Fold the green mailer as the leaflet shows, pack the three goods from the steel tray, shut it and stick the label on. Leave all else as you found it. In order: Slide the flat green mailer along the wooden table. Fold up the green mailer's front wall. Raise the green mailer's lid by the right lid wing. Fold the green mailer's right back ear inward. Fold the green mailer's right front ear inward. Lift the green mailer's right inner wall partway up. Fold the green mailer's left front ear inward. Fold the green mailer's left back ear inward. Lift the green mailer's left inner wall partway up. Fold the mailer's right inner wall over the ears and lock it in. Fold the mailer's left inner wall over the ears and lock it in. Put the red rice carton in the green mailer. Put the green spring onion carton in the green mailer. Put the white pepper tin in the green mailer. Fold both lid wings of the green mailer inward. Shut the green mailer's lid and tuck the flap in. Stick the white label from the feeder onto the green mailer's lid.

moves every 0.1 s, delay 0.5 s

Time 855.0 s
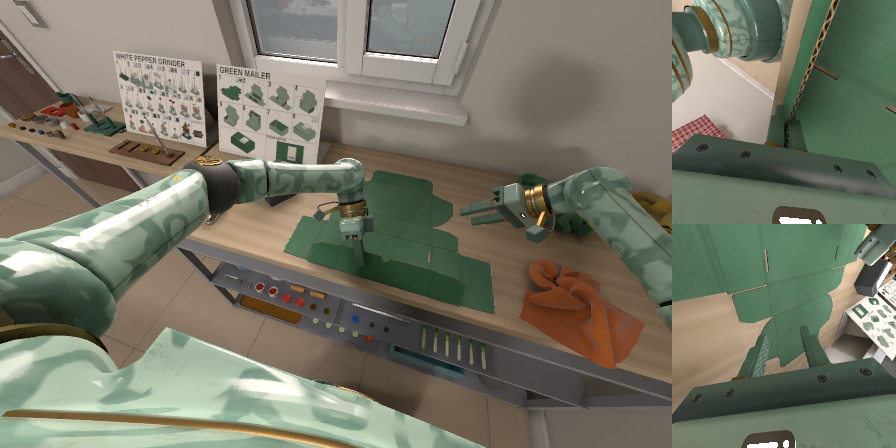C551 R582612347442574535423436507044e614572254 L514632321518580443526552582003e447565321 E517552

R497520503500503503500 L489466463510502497500
R496522502 L492475473506502498500
R495522502 L495485483504501499500
R494521502 L497493492
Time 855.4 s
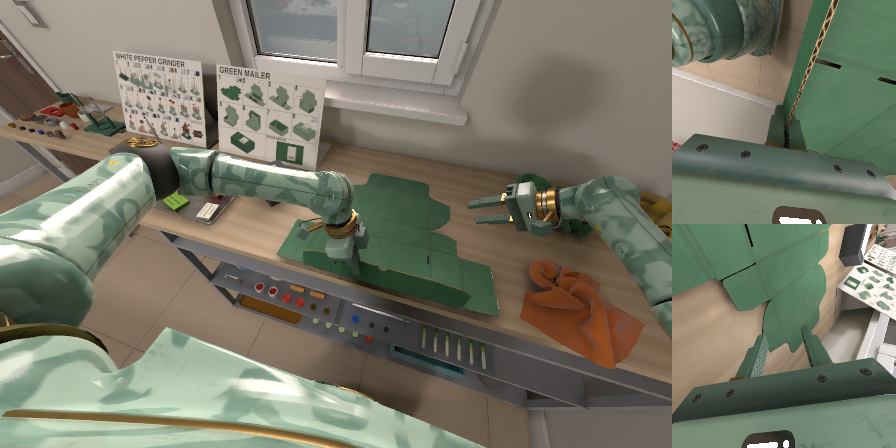C551 R587614351435564542441423525047e612574255 L510621309531594484529507596003e422555322 E517552

R494518501
R496515500
R497510500
R499505500
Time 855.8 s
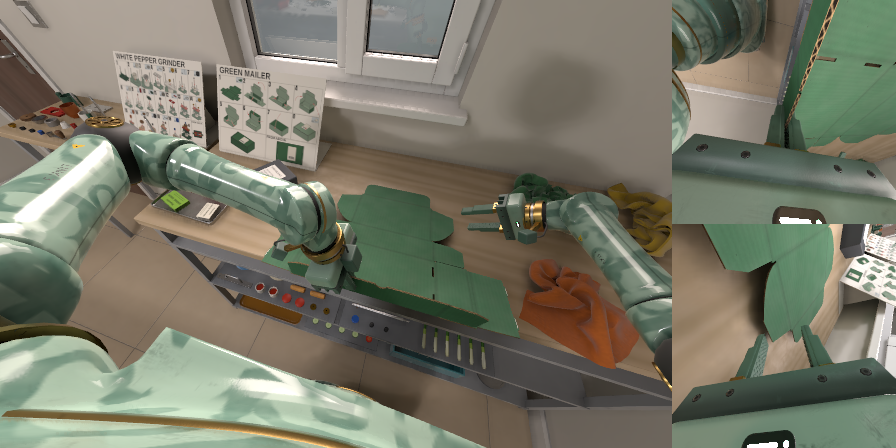C551 R585622352434562544444422527047e608577256 L507610297535594494530495595003e419549322 E517552

hold
hold
hold
hold
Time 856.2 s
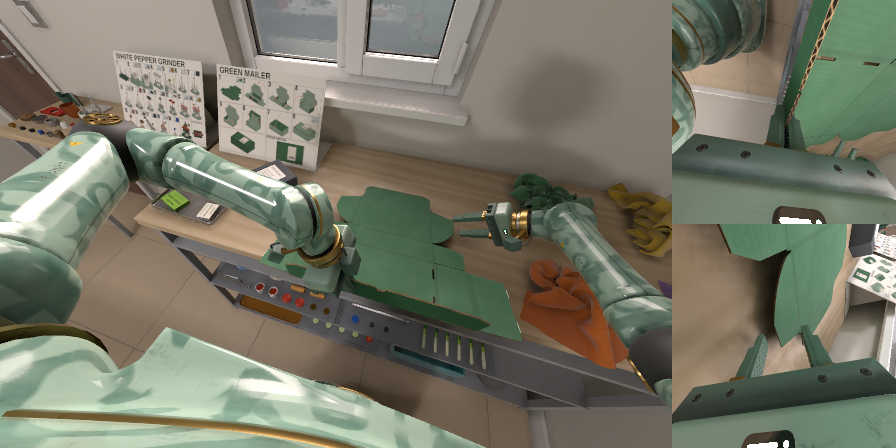C551 R583629352435562544444422527047e604580258 L506609296535594495530494595003e419548322 E517552

hold
R500498500
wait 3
R493500502
R485500506
